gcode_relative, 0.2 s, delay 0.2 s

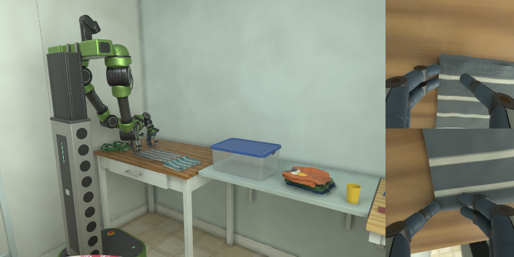R 439 158 815, 0 -6 -100, -3 -100 6, 30, tips 0 -24 146, 12 23 147, -12 23 147. L 615 160 815, 0 -3 -100, 0 -100 3, 30, tips 0 24 145, 12 -23 147, -12 -23 147. Base. Camera -837 -1559 1400, 74 65 -20, 66 -75 -2

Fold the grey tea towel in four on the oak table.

T1 G91 G1 X-0.1 Y0.5 Z-5.0 A0.0 B0.0 C0.0 S30.1
T2 G91 G1 X0.2 Y0.0 Z-4.8 A0.0 B0.0 C0.0 S29.6
